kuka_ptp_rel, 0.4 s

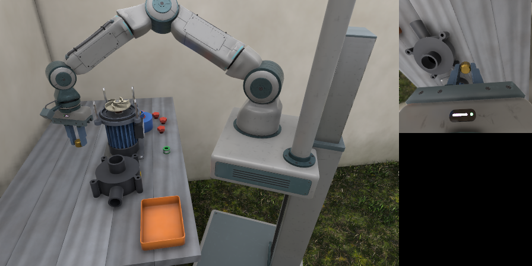R joints 3 57 47 81 -44 61 -46, 612 244 922, 0 0 -100, 99 15 0, 25. Torso joints 562. Base. Camera 30 814 1401, 24 -82 -52, -96 -29 2

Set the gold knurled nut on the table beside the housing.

PTP_REL {A1 -7.68, A2 5.94, A3 -12.23, A4 -2.60, A5 4.83, A6 -9.79, A7 36.73}
GRIP(14.6)
